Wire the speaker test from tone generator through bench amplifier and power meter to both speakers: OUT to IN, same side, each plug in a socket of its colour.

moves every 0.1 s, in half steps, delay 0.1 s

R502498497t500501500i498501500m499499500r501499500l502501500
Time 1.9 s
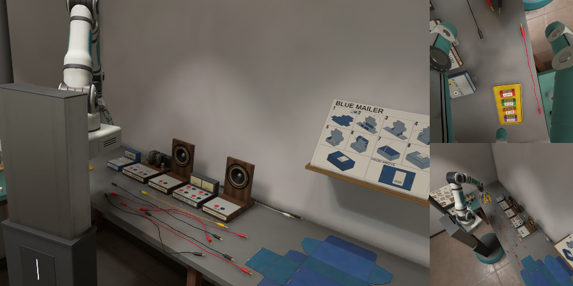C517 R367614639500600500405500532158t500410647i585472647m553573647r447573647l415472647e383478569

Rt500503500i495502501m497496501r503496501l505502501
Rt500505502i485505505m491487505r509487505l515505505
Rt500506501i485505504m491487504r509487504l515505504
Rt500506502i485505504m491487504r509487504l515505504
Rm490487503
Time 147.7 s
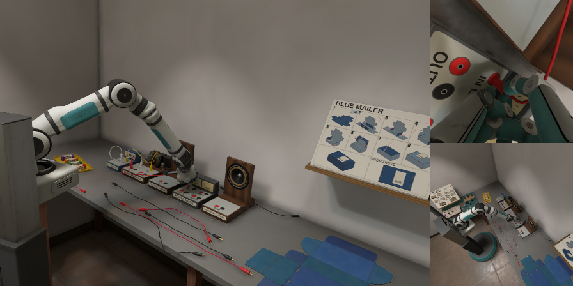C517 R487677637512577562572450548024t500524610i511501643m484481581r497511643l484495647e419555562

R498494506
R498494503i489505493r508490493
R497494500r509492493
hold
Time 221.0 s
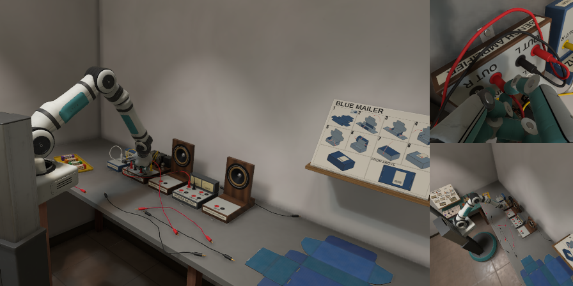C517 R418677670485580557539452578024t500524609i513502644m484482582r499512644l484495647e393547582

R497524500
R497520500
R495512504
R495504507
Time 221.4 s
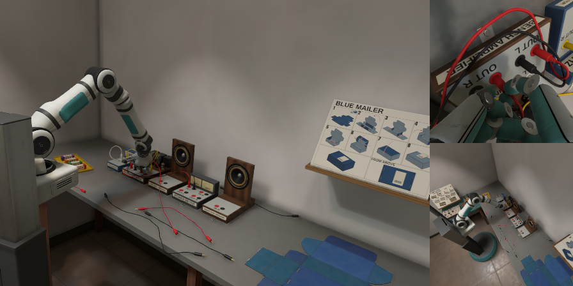C517 R418677670484581557539452579023t500524610i512502644m484482581r498511643l484495647e393547582

R497500505
R498496503
R496494502
hold
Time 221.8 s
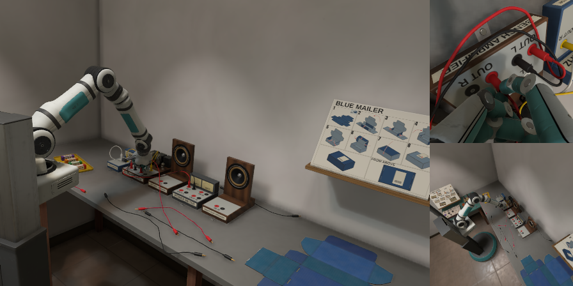C517 R418676672485581556539453579022t500524609i508497643m484482582r494507643l484495647e392546582

R498496499i490506493r509493493
Rr510493493
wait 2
Ri506498501r496505501
Ri506498500r496505500
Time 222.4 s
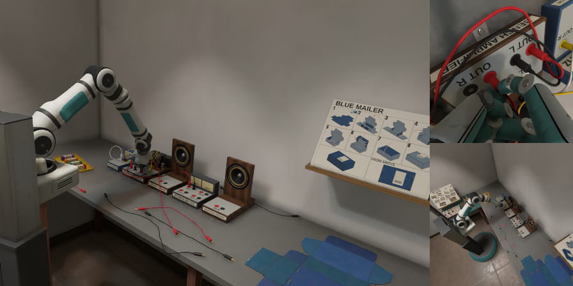C517 R417676672485582556539453579022t500524610i507496643m484481581r493506643l484495647e392546582

Ri506498500
Ri506498500r496506500
Ri505499503r498505502
Ri503500503r500503503
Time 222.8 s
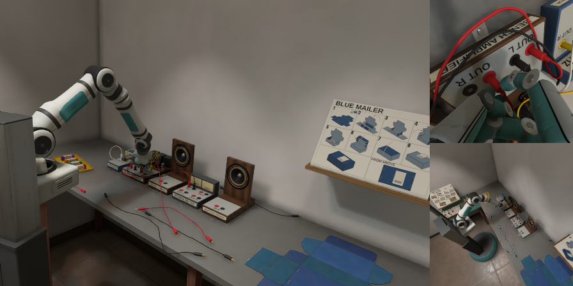C517 R417675672485582556539453579026t500524609i513494643m484482582r490511643l484495647e392546582

hold
Rr501499501
Rr501499500
Ri499501501
Rr501500501
hold
R501498496
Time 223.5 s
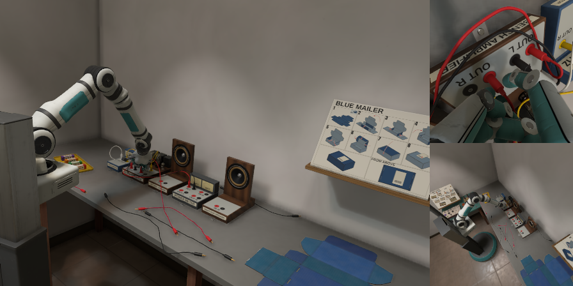C517 R417675672485582556539453579027t500524609i516494647m484482582r490513646l484495647e392546582

R503494490
R504488481
R501478464497500500500
R497470446492498501500
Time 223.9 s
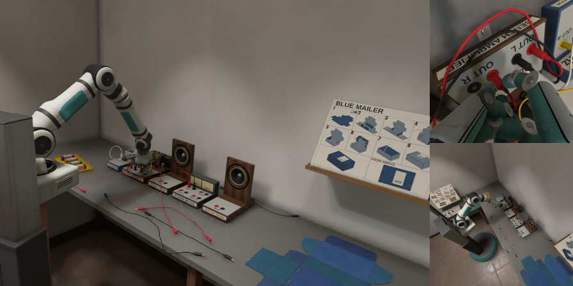C517 R418674669485582555539454579027t500524609i515495647m484482581r490513647l484495647e392544581

R487462429486496500500
R481458420481492499500
R483458414477490498500
R491462410475490497500
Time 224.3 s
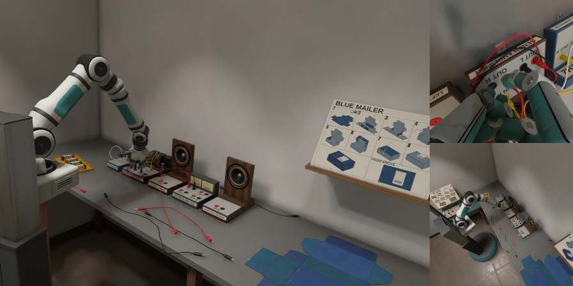C517 R415665651483588543535464587027t500524609i515495647m484482581r490513647l484495647e387532570

R507470407472490495500
R526478405469492495500
R545486407469494492500
R555492409467496491500
